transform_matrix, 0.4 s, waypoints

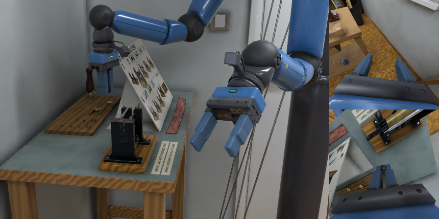R 582 -53 176, -2 0 -100, 63 77 -1, 15. L 432 532 231, 61 55 -57, 55 -81 -18, 66. Base. Camera 660 1135 514, -21 -92 -32, -98 22 1
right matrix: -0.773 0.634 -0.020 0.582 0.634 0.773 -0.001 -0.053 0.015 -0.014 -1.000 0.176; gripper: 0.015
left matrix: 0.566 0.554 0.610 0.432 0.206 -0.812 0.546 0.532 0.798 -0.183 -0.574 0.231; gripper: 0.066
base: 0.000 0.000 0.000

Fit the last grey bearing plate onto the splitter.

right matrix: -0.912 0.409 -0.025 0.515 0.409 0.912 -0.013 0.015 0.018 -0.022 -1.000 0.194; gripper: 0.000
left matrix: 0.566 0.554 0.611 0.432 0.206 -0.812 0.546 0.532 0.798 -0.183 -0.574 0.231
